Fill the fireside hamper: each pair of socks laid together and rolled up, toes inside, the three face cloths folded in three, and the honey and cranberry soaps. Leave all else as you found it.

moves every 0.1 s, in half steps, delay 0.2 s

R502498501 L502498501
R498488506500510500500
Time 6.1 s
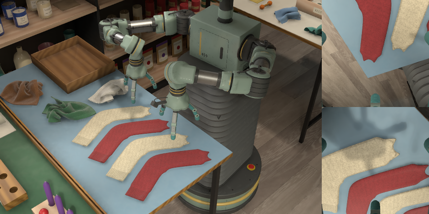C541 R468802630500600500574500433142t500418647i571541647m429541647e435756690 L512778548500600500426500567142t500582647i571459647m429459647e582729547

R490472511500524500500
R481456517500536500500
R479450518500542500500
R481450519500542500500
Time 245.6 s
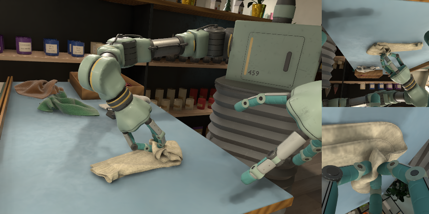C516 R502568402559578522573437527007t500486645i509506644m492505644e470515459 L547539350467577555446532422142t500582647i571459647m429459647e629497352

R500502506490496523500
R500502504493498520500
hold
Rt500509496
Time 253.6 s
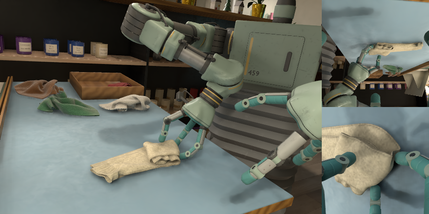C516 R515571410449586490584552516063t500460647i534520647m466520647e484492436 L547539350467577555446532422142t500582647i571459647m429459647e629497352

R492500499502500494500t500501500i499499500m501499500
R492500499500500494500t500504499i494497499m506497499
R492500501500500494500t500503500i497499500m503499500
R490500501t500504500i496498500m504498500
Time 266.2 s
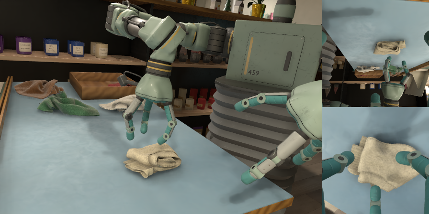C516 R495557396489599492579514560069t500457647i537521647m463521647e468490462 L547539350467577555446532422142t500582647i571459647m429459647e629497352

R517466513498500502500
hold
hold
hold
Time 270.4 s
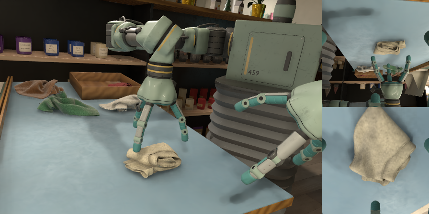C516 R499559397499600500558500418142t500418646i571541647m429541646e468502460 L547539350467577555446532422142t500582647i571459647m429459647e629497352

R502512502
R500512502
R500512502
R502510500
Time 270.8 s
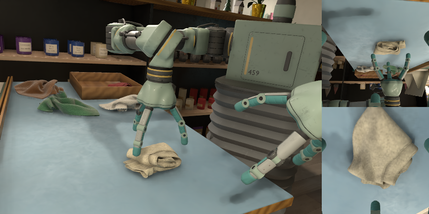C516 R499562397499600500558500418142t500418646i571541647m429541646e468504460 L547539350467577555446532422142t500582647i571459647m429459647e629497352

R502510500
R502510500
R502512502
R502512502
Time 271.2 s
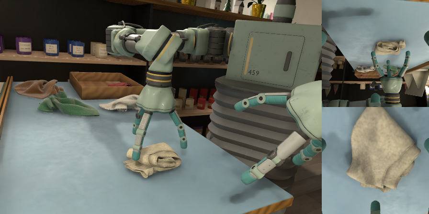C516 R499564397499600500558500418142t500418646i571541647m429541646e468506460 L547539350467577555446532422142t500582647i571459647m429459647e629497352

R502512502
R502510502
R502510502e502500494
R502510500e502500494
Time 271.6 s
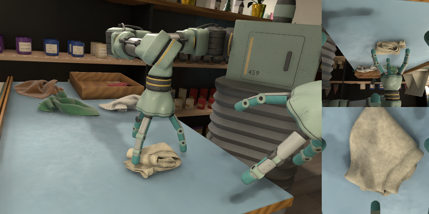C516 R499567397499600500558500418142t500418646i571541647m429541646e469507460 L547539350467577555446532422142t500582647i571459647m429459647e629497352

R502510500e502506496
R502510500e502512498
R502512502
R502512502
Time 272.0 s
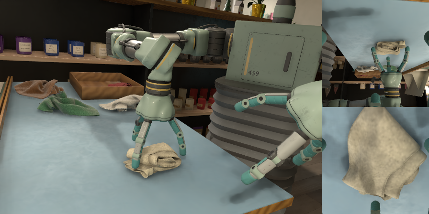C516 R499569397499600500558500418142t500418646i571541647m429541646e469508460 L547539350467577555446532422142t500582647i571459647m429459647e629497352

R502512502
R502510502
hold
hold
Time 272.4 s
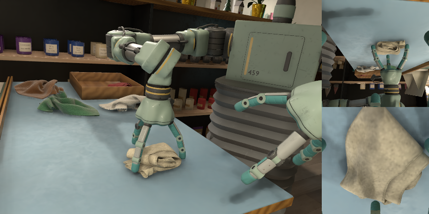C516 R499572397499600500558500418142t500418646i571541647m429541646e469509460 L547539350467577555446532422142t500582647i571459647m429459647e629497352

hold
Rt500506500i496498500m504497500
R500498500t500513500i490494500m511493500
Rt500513500i490494500m511494500
R502498502t500504501i497498501m504498501
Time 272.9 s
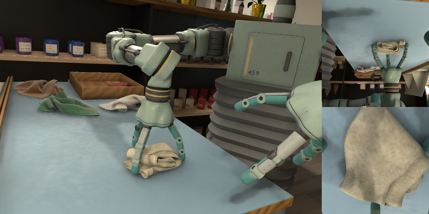C516 R499573397499600500558500418141t500422646i568539647m432539647e469510460 L547539350467577555446532422142t500582647i571459647m429459647e629497352

R504498502500498498500t500511503i484490503m517491503
Rt500498500i498499500m502499500
R502500502t500499499m500500499
Rt500497499i502501499m499500499
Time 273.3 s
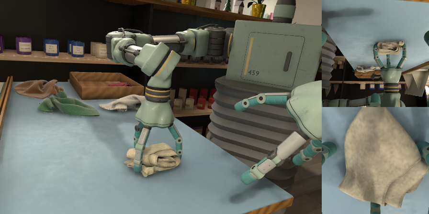C516 R500573397500600500558500419113t500434648i556532649m445532649e469510460 L547539350467577555446532422142t500582647i571459647m429459647e629497352

Rt500514501i483490500m518490500
Rt500501499i501501499m498501499
Rt500506499i499500499m501499499
Rt500507499i497498499m504498499
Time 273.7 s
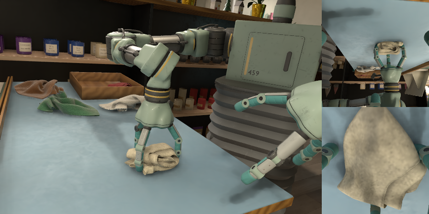C516 R500573397500600500558500419101t500438648i550529648m451528648e469510460 L547539350467577555446532422142t500582647i571459647m429459647e629497352

R502498502t500510500
Rt500510500i492495499m510495500
Rt500508500i491495500m510494500
Ri490495500m510494500
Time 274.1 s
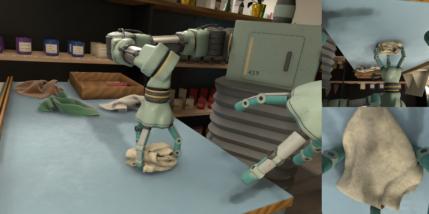C516 R500573397500600500558500419092t500445647i548527647m454527647e469510460 L547539350467577555446532422142t500582647i571459647m429459647e629497352

Rt500505500i490494500m509494500
Rt500509500i491495500m505497500
Rt500510500i495497500m504498500
Rt500505500i496498500
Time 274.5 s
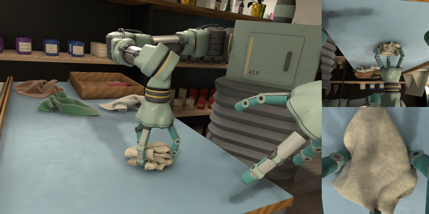C516 R500573397500600500558500419072t500453647i538522647m464520647e469510460 L547539350467577555446532422142t500582647i571459647m429459647e629497352

Rt500505499i493496498m508496498
Rt500515496i479488493m521488493
Rt500521493i474485489m527485489
Rt500514496i483490494m517491494
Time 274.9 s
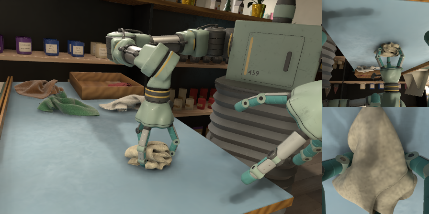C516 R500573397500600500558500419057t500462646i531518646m469518646e469510460 L547539350467577555446532422142t500582647i571459647m429459647e629497352

Rt500505500i494497500m506497500
R504498502t500501502i499501502m501500502
Rt500500502i500501502m500500502
Rm500500501
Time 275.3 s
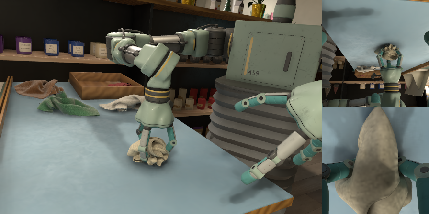C516 R500573397500600500558500419028t500474644i518509643m482510643e469510460 L547539350467577555446532422142t500582647i571459647m429459647e629497352

R502498502i500501501
Rt500501500i500501501m500500501
Rt500500501i501501501
R504498502
Rm501500500
hold
R502498502
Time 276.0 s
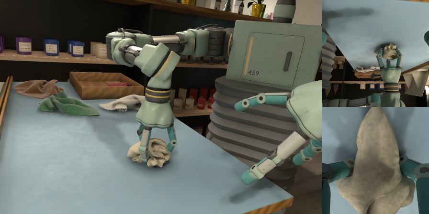C516 R500573397500600500558500419034t500472647i521512646m479512646e469511460 L547539350467577555446532422142t500582647i571459647m429459647e629497352

hold
hold
R502498504i500500501
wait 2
R504498502
hold
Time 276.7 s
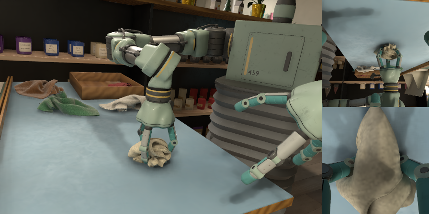C516 R500573397500600500558500419035t500472647i522512647m479512646e469511460 L547539350467577555446532422142t500582647i571459647m429459647e629497352

hold
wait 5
R502488502
R502478502
R502470502
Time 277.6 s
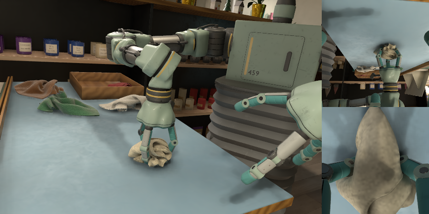C516 R500573397500600500558500419035t500472647i522512647m479512646e469511460 L547539350467577555446532422142t500582647i571459647m429459647e629497352

R502468500
R500468500
R500466502
R501454510
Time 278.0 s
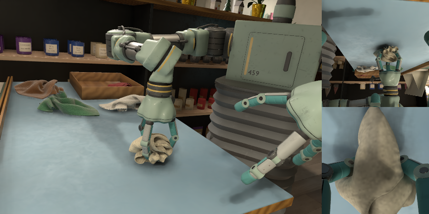C516 R501569397500600500558500419035t500472647i522512647m479512646e468508460 L547539350467577555446532422142t500582647i571459647m429459647e629497352

R503440516
R504428522
R504426522
R504426522
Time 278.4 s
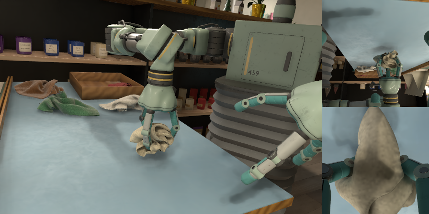C516 R501562398500600500558500419035t500472647i522512647m479512646e468504461 L547539350467577555446532422142t500582647i571459647m429459647e629497352

R504426522
R504426522
R504430522
R505452516
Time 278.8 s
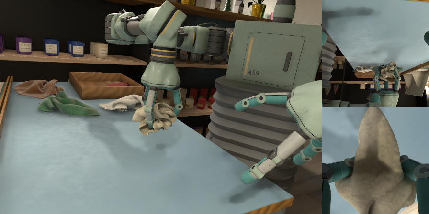C516 R501549402500600500558500419035t500472647i522512647m479512646e467496464 L547539350467577555446532422142t500582647i571459647m429459647e629497352

hold
hold
R500496500
hold
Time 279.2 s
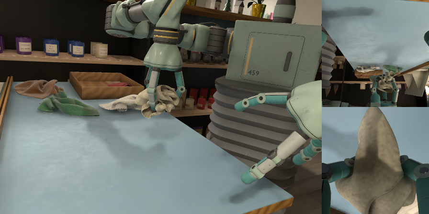C516 R502540405500600500558500419035t500472647i522512647m479512646e466491466 L547539350467577555446532422142t500582647i571459647m429459647e629497352

hold
hold
hold
hold
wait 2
